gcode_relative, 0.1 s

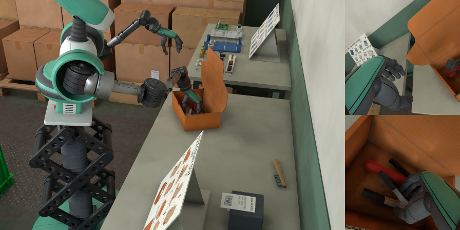R 536 103 32, -24 -3 -97, 97 -10 -23, 33, tips 13 23 124, 21 73 124, 4 69 125, -12 66 120, -28 70 109. L 481 318 274, 18 -1 -98, -98 -3 -18, 47, tips 15 -16 124, 21 -78 125, 4 -78 125, -12 -78 122, -28 -80 109. Base. Camera 157 -1586 993, 15 86 -49, 99 -16 2

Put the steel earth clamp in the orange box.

T1 G91 G1 X0.1 Y1.0 Z14.0 A0.0 B0.0 C0.0 S44.8
T1 M100 (thumb) 1.1 -0.6 1.0
T1 M100 (index) 0.0 2.2 1.0
T1 M100 (middle) 0.0 1.1 0.0
T1 M100 (ring) 0.0 2.6 0.5
T1 M100 (little) 0.0 3.0 0.0
